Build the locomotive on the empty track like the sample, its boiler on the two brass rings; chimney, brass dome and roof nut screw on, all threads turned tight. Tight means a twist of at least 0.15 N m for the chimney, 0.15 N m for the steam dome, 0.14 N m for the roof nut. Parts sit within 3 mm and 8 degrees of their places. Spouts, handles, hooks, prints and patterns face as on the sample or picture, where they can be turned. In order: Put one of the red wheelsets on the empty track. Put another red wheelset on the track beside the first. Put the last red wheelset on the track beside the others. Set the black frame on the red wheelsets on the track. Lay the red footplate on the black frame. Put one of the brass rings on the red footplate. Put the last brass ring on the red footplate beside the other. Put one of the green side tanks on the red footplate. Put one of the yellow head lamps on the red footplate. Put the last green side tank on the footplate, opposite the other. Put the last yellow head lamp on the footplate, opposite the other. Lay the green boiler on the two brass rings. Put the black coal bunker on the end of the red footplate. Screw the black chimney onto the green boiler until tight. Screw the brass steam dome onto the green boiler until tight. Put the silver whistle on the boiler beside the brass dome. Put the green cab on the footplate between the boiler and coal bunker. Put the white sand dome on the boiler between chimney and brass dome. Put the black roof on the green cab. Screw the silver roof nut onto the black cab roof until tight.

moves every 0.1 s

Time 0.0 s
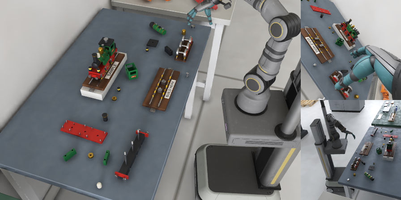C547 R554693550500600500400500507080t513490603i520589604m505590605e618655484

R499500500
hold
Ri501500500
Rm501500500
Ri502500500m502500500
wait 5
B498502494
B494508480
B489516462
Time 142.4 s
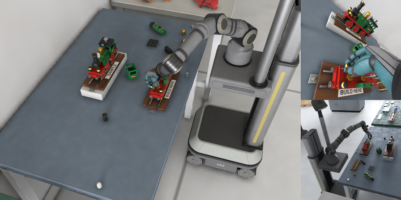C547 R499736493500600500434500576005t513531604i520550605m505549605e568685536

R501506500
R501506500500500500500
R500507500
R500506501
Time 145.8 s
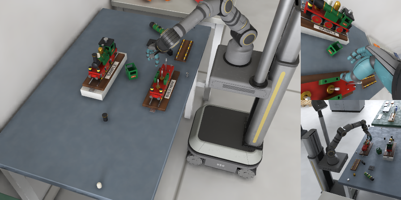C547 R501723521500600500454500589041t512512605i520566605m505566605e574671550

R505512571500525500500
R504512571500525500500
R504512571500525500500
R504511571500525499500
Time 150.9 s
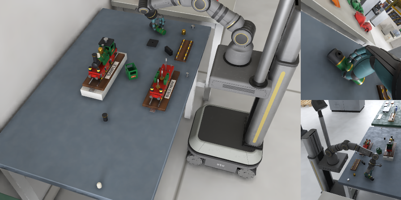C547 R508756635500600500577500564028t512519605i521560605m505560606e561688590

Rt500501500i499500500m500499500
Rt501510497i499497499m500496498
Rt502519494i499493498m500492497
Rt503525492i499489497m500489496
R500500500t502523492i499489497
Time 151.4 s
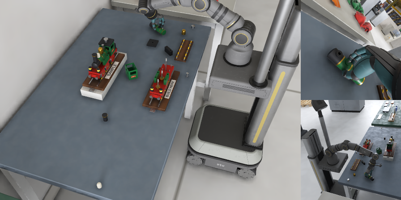C547 R508756635500600500577500564026t513521604i520559605m505559605e561688590

Rt502523492i499488497m500488496
R500498500
R500490497m499488496
R501480491500499500500
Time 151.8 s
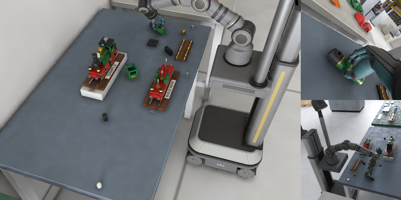C547 R508756635500600500577500564025t513521604i521559605m506559605e561688590

R501474474500494500500
R501473457500488500500
R501476448500482500500
R501479447500478500500
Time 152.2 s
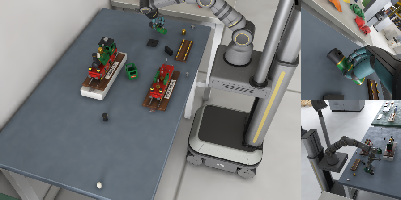C547 R508747622500600500567500574025t513521604i521559605m505559605e565679584

R501482450500476500500
R501483451500474500500
R501484452500474500500
R501484451499474500500
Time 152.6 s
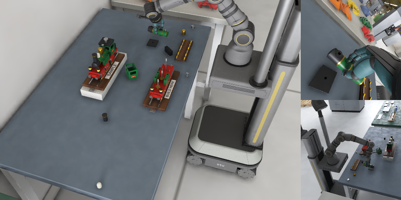C547 R508742607500600501544500590025t513521604i521559605m505559605e572670577

R501484452499474499500
R501484452499474499500
R501483452500474500500
R501483452500474500500
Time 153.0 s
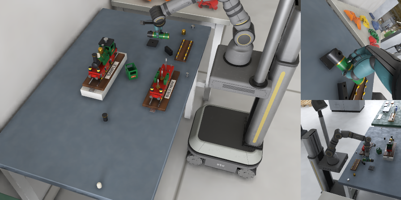C547 R509737591500600500517500599025t513521604i521559605m505559605e579664571

R501484452500475500500
R501484452500474500500
R501484452500474500500
R501484452499474500500
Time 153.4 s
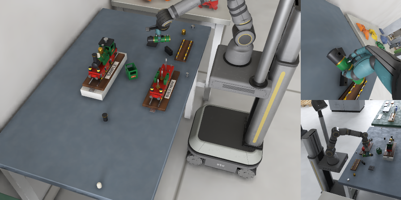C547 R509733576500600501489499599025t513521604i521559605m505559605e586661568

R501483452499474500500
R500484453500474500500
R501483452500474500500
R501484452500474500500
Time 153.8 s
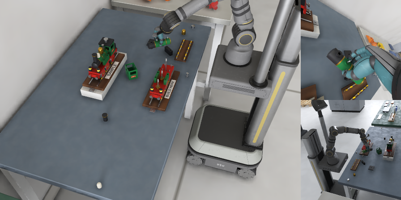C547 R509728560500600500461500592025t513521604i521559605m505559605e591658565

R501484452500474500500
R500484453500474500500
R500483453500474500500
R500483452499474500500
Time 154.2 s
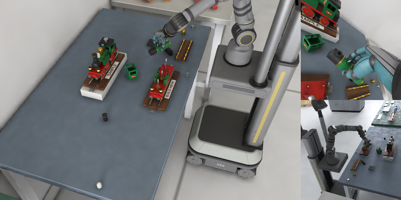C547 R509723545500600501436499577025t513521604i521559605m505559605e594658563

R501483452499474500500
R501484452499474500500
R501484453500474500500
R501484452500474500500
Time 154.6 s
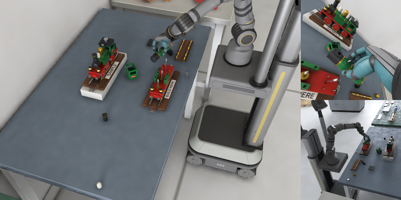C547 R509718529500600501417500556025t513521604i521559605m505559605e595657562

R500483449500475500500
R501484446500477500500
R500495449499483500500e481508493
R501508455499489500500
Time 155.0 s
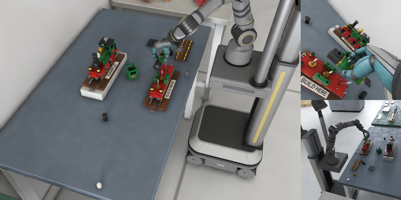C547 R509715513500600501406500535025t513521604i521559605m505559605e592658560

R500520470
R500524483
R501518494
R501510499t501522492i498488497
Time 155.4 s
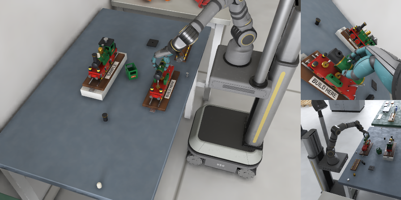C547 R509722506500600500405500532025t513521604i521559605m505559605e587661558

hold
hold
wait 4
R500498503
hold
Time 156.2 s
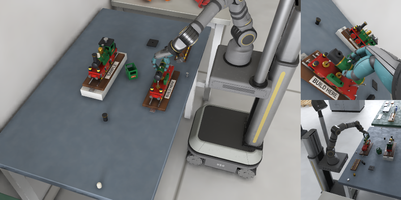C547 R510722506500600500405500532025t512521604i520559605m505559605e587661558

hold
hold
hold
R500501501
R500503501
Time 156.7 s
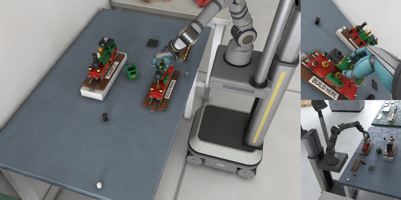C547 R509723507500600500405500532025t512521604i520559605m505559605e587661558

R500505501
R500505501
R500505501
R500505501
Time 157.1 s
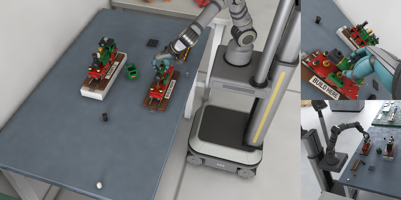C547 R509725507500600500405500532025t512521604i520559605m505559605e587661558

hold
hold
hold
hold
R500503501
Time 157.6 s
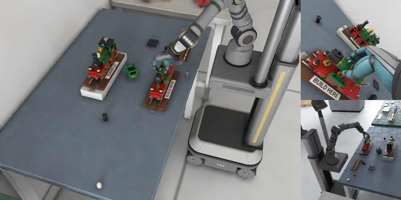C547 R509726507500600500405500532025t512521604i520559605m505559605e587661558

R500507501
R500511501
R500513502
R501514502
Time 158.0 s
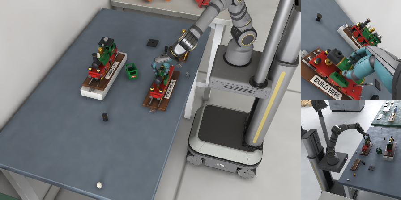C547 R509729507500600500405500532025t512521604i520559605m505559605e586662557

R501514501
R500512501
R500509501
R500505501
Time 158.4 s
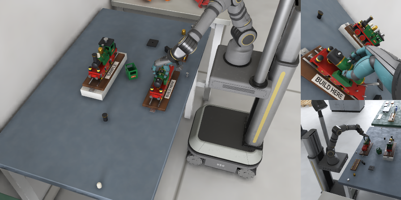C547 R509734507500600500405500532025t512521604i520559605m505559605e585662557

R500502501
hold
hold
Rt502519494i499490497m500489496
R500500501t501515496i499492498m500492497
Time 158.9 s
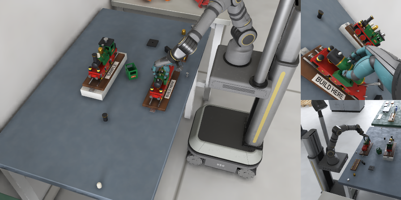C547 R509734507500600500405500532025t512521604i520559605m505559605e585662557

Rt501511498i499494499m500493498
Rt500509498i500495499m500495498
Rt500508499i500496500
Rt500507499i500497500m500496499
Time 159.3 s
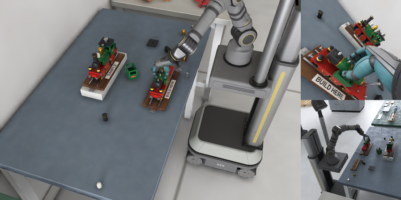C547 R509734507500600500405500532026t512520604i520559605m505559605e585662557

Rt500506499i500498500m500497499
hold
Rt501505499
hold
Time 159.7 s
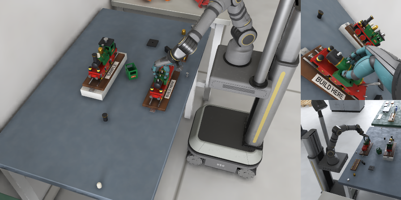C547 R509734507500600500405500532026t512521604i521559605m505559605e585662557

Rt500502500i500499500m500499500
Rt500499500i500501500m500501500
Rt500498500m500502500
Rt500498500i500502500m500502500
Rt500497500i500503500m500503500
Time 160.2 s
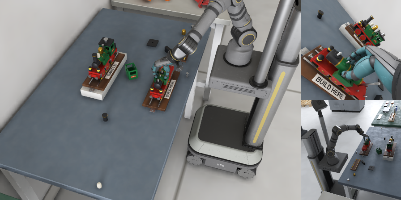C547 R510734507500600500405500532029t512519605i521560605m505561605e585662557

Rt500496500i500504500m500503500
Rt500489500i500510500m500508500
Rt500483499i499516499m500513500
Rt501479499i499520499m500514501
